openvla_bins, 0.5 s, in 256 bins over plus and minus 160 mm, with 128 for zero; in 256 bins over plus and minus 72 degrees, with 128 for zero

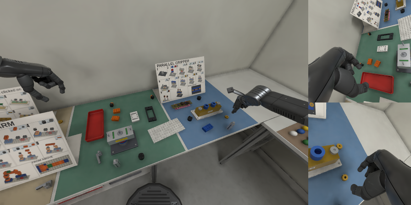R 501 42 687, -1 71 70, 56 -58 59, 21, tips 15 22 124, 15 72 125, 7 43 75, -10 40 66, -21 39 59. L -358 -30 389, 0 70 71, -58 58 -57, 22, tips 15 -21 125, 15 -73 126, 6 -43 74, -10 -40 66, -21 -39 60. Base. Head 0 45. Camera 1469, 0 -71 -71

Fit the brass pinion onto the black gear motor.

137 146 159 128 129 128 55 128 128 128 128 128 128 128 128 128 128 128 128 128 128 128 128 128 128 128 128 128 60 128 128 128 128 128 128 128 128 128 128 128 128 128 128 128 128 128 128 128 128
